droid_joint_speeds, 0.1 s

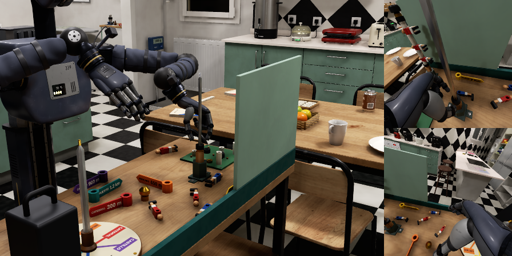R joints 95 49 -72 111 -109 78 -99, 561 -130 291, 6 40 -91, 99 -17 0, 96, tips 15 -12 123, 21 106 124, 4 106 125, -13 107 122, -28 104 102. L joints 81 43 -85 114 42 -88 120, 584 154 137, 27 -30 -92, -74 -67 0, 22, tips 15 -21 124, 15 -73 126, 7 -44 74, -10 -40 66, -21 -39 59. Torso joints 656. Base. Camera 1374 -966 600, -56 77 -30, 81 59 0

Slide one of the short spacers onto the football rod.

[0.00, -0.01, 0.00, -0.01, 0.00, 0.00, 0.00, 0.00, 0.000, 0.000, 0.000, 0.000, 0.000, 0.000, 0.000, 0.000, 0.000, 0.000, 0.000, 0.000, 0.000, 0.000, 0.000, -0.14, 0.78, 0.06, 0.51, 0.03, 0.60, -0.54, 0.84, 0.000, -0.010, 0.000, 0.010, 0.010, -0.010, 0.000, 0.000, 0.000, 0.000, 0.000, 0.000, 0.000, 0.000, 0.000, 0.000, 0.000, 0.000, 0.00]
